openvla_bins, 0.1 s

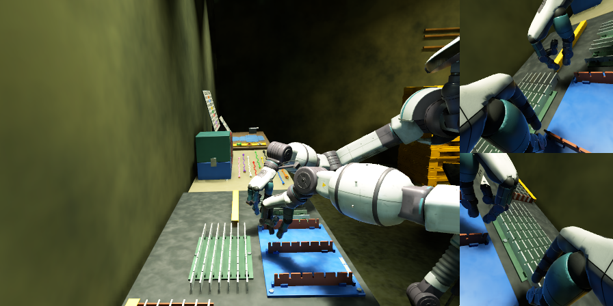R 119 226 1183, -4 99 15, -80 6 -59, 0, tips 21 43 153, 24 73 155, 9 54 93. L 154 265 1000, -4 96 27, 76 21 -61, 1, tips 22 -43 153, 24 -73 155, 9 -55 93. Base. Camera 558, -4 -98 -20

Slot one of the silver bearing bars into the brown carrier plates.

123 129 128 128 142 131 0 128 128 128 128 128 128 128 128 128 120 131 117 128 114 125 0 128 128 128 128 128 128 128 128 128 128 128 128
